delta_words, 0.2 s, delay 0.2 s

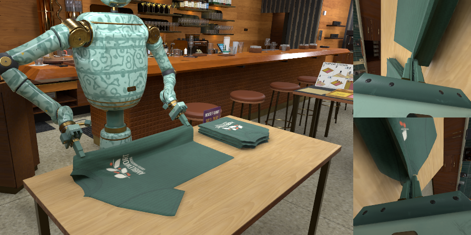R -372 499 1046, 53 64 -55, 45 -77 -46, 4. L 70 499 1470, 53 64 -55, -45 77 46, 3. Base. Camera 597, 1 30 95, 100 -3 0

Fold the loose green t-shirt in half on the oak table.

R right 6 up 7 near 7 tipaway 0 close 4 L right 6 up 7 near 7 tipaway 0 close 3
